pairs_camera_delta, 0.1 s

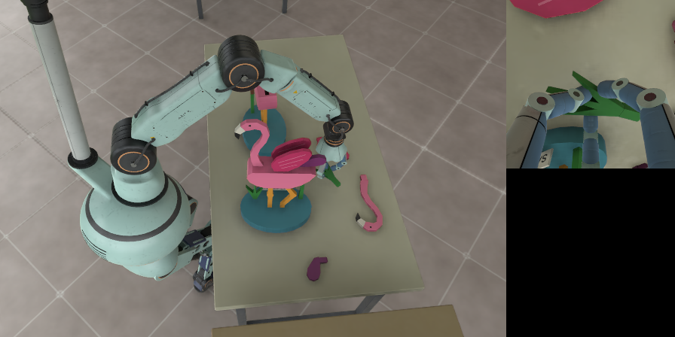R 247 -3 1359, 2 56 83, 44 74 -51, 22, tips 0 -7 145, 16 8 145, -27 16 147. Base. Camera 1201, -1 -54 -84

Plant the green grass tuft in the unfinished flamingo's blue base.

position x=-3 y=-8 z=-7 rotation rx=-2.6 ry=-2.8 rz=-7.1 grip=-15 thumb thumb_x=+0 thumb_y=+11 thumb_z=-6 index index_x=-14 index_y=-7 index_z=-7 middle middle_x=+20 middle_y=-12 middle_z=-8 | base forward=+0 left=+0 turn_left=+0.0
